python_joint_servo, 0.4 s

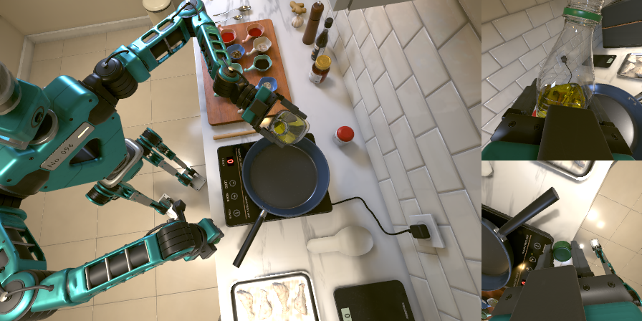R joints 103 5 -96 66 -82 82 -107, 542 35 157, 16 8 -98, -20 -97 -12, 35. L joints 89 85 -81 119 31 -39 33, 552 379 290, 98 1 -18, -9 -86 -51, 78. Torso joints 229. Camera 615 127 812, -22 20 -96, 80 60 -6
right.servo_j([1.794, 0.081, -1.670, 1.151, -1.437, 1.434, -1.864])
right.gripper.move(0.035)
left.servo_j([1.556, 1.483, -1.410, 2.085, 0.533, -0.687, 0.583])
left.gripper.move(0.078)
torso.move(0.229)

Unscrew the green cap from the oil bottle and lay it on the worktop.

right.servo_j([1.675, 0.101, -1.784, 1.130, -1.484, 1.293, -1.756])
right.gripper.move(0.020)
left.servo_j([1.580, 1.437, -1.602, 1.943, 0.178, -0.710, 0.640])
left.gripper.move(0.062)
torso.move(0.227)
